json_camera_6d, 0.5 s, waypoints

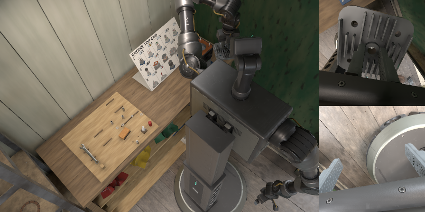R 654 582 1682, 10 51 85, -88 44 -16, 110. L 371 -328 1494, 10 51 85, 99 -13 -4, 24. Base. Camera 2332, -9 -52 -85
{"right": {"position": [0.654, 0.582, 1.682], "rotation": [0.462, 0.736, -0.495, -0.881, 0.443, -0.165], "gripper": 0.110}, "left": {"position": [0.371, -0.328, 1.494], "rotation": [-0.094, -0.850, 0.518, 0.991, -0.131, -0.036], "gripper": 0.024}, "base": [0.000, 0.000, 0.000]}

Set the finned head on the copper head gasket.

{"right": {"position": [0.657, 0.582, 1.683], "rotation": [0.462, 0.735, -0.496, -0.882, 0.439, -0.171], "gripper": 0.110}, "left": {"position": [0.377, -0.332, 1.497], "rotation": [-0.094, -0.848, 0.521, 0.991, -0.128, -0.031], "gripper": 0.029}, "base": [0.120, 0.000, 0.003]}
